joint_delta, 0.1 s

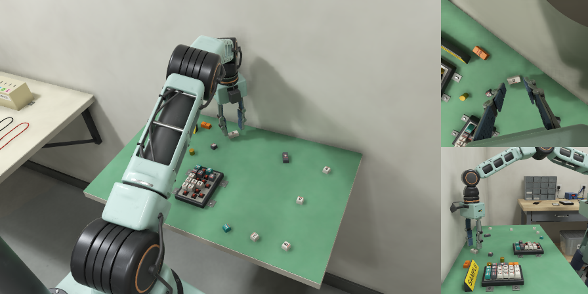R joints -12 66 16 54 -17 62 -31, 658 218 47, 0 0 -100, 85 -53 0, 48. Torso joints 429. Base. Camera -105 -338 847, 57 46 -69, 55 -83 -10

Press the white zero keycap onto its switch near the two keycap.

R499512498495499492500500 B500500500
